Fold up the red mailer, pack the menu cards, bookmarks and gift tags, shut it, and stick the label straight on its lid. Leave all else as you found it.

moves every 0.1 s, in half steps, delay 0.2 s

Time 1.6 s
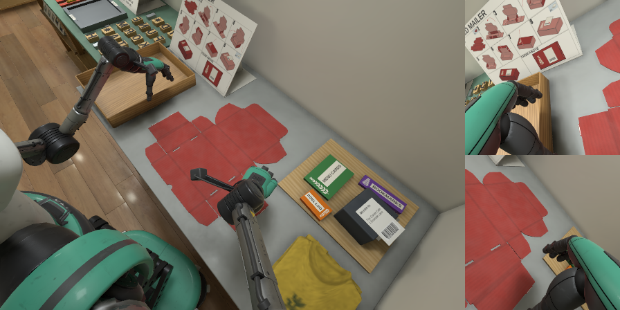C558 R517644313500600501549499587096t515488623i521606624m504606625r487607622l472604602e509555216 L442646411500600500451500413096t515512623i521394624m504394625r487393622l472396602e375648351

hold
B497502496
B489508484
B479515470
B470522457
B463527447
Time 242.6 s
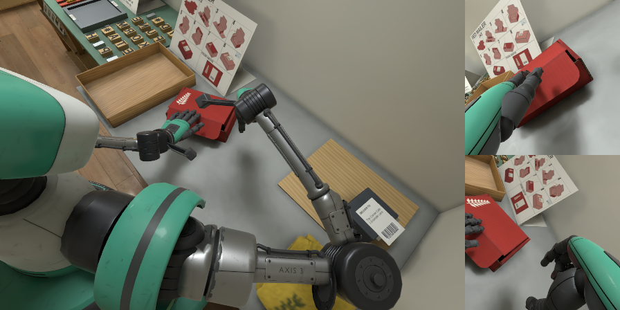C558 R512627361500600509508491599033t515513624i515580625m506544574r490540566l478539559e553602261 L467665368507598520469521407030t555396574i527357597m505346602r482355597l460377585e376647354

L505440534492504503500m500502501
L501442536492504503500m500501500
L490444551m500499499
R494498502498502500500 L477448566502502500500e478470526
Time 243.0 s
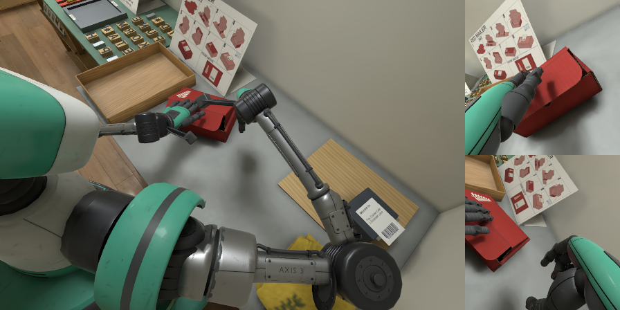C558 R512627361500600509508491599033t515513624i515580625m506544574r490540566l478539559e553602261 L468655374506599516467517407029t555396574i527357597m505348603r482355597l460377585e378644356

R465490519488506503500e496540581 L462454579508502497500e456470523
R435482537476510506500e483550648 L451462590510504497500e441474516
R417476548472512504500e465534671 L441474597510516503500e423474510
R415476549472514504500 L433482599509532509500
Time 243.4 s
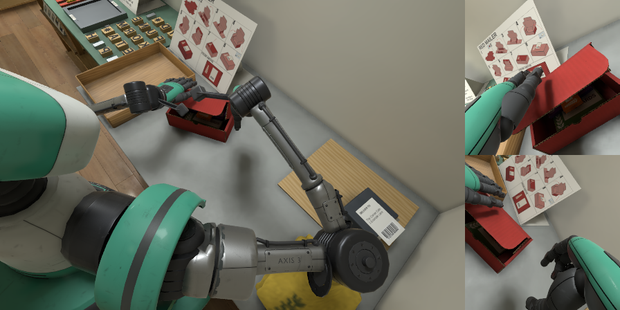C558 R507625364498600503511497599034t515513624i515580625m506544574r490540566l478539559e553606268 L462644389507598518465519408029t555396574i527357597m505346602r482355597l460377585e374638361

R421480546474512504500e444492633 L429488598507546514500
R429486545476510504500e450468604 L429496594507554516500
R441492549482508503500e458454577 L435506591507558516500
R454498550486508503500e464454557 L447518590505560518500
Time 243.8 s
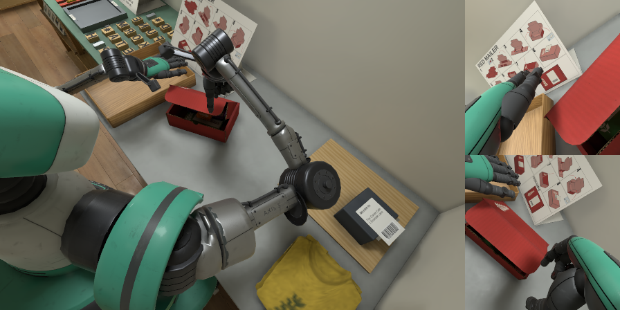C558 R488621375494598481521520596034t515513624i515580625m506544574r490540566l478539559e541607307 L446640413504597522436520426029t555396574i526357597m505347602r482355597l460377585e352629362

R464500549490506503500e467460545 L466536585505560518500
R469504546492504503500e465476541 L486556575507560516500
R473506546492504503500e463490539 L495568569507560517500
R473506546494504502500e461494537 L501570566505560518500
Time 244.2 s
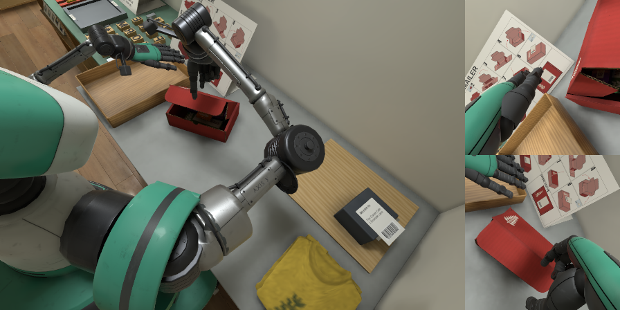C558 R479621385491596472525529592034t515513624i515580625m506544574r490540566l478539559e533599319 L437647431502597525408512462029t555396574i526357597m505347602r482355597l460377585e349624363

R473506546494504502500e459494535 L508574552505552516500
R473508546494504502500 L515570533505542512500
R473508546494504502500 L521562506505524508500
R473506546494504502500 L523550484
